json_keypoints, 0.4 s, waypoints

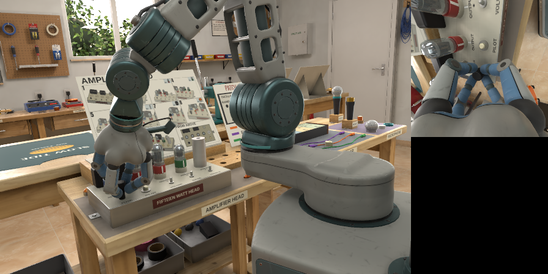R 481 142 78, 43 -15 -89, -35 88 -32, 19, tips 0 -19 157, 15 0 155, 0 19 157, -21 0 158. Base. Camera -30 525 306, 57 -79 -22, -82 -58 -7
{"arm": {"points": [429.8, 159.4, 184.6, 488.1, 124.5, 83.9, 474.5, 158.6, 71.6], "thumb": [0.0, -18.9, 156.8], "index": [15.5, 0.0, 155.0], "middle": [0.0, 18.9, 157.0], "ring": [-21.0, 0.0, 157.7]}, "base": [0.0, 0.0, 0.000]}

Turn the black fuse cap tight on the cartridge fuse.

{"arm": {"points": [430.7, 160.1, 184.8, 478.7, 132.4, 77.8, 487.8, 152.1, 79.0], "thumb": [0.0, -7.2, 150.5], "index": [3.0, 0.0, 149.3], "middle": [-1.0, 1.1, 148.0], "ring": [-2.2, 0.0, 147.0]}, "base": [0.1, 0.0, 0.000]}
